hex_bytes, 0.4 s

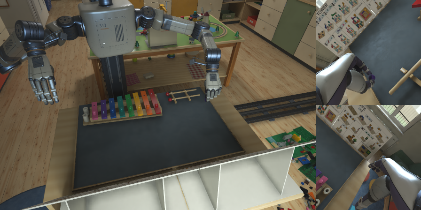R -397 468 610, 0 100 0, 38 0 -93, 96, tips 15 -12 123, 21 106 124, 4 106 125, -13 107 122, -28 104 102. L 259 676 815, 0 100 -4, 2 4 100, 3, tips 15 -33 124, 16 -58 125, 6 -44 72, -10 -40 64, -21 -39 58. Base. Camera 720, 0 66 75, 100 0 0

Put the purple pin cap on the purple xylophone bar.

800800800800800800000800800800800800800800800800800800800800800800C0C6D269A800800800FFF8047EF7F78068107FB8017FC7CC8028027CB8087FF7D8800800800
